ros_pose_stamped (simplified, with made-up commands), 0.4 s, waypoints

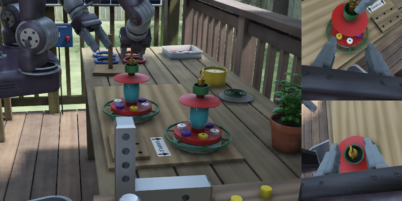R 362 -220 238, 17 68 -72, 97 -25 0, 50. L 289 -122 251, 36 -59 -72, -85 -52 0, 59. Camera -167 -1448 557, 42 84 -34, 90 -43 2
right_pose: {position: {x: 0.3617, y: -0.2205, z: 0.2383}, orientation: {x: -0.733, y: -0.566, z: -0.297, w: 0.233}}
right_gripper: {position: 0.0497}
left_pose: {position: {x: 0.2885, y: -0.1218, z: 0.2510}, orientation: {x: 0.808, y: -0.454, z: 0.327, w: 0.184}}
left_gripper: {position: 0.0587}

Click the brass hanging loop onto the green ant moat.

right_pose: {position: {x: 0.3537, y: -0.2513, z: 0.2710}, orientation: {x: -0.733, y: -0.567, z: -0.297, w: 0.233}}
left_pose: {position: {x: 0.2885, y: -0.1217, z: 0.2509}, orientation: {x: 0.808, y: -0.454, z: 0.328, w: 0.184}}
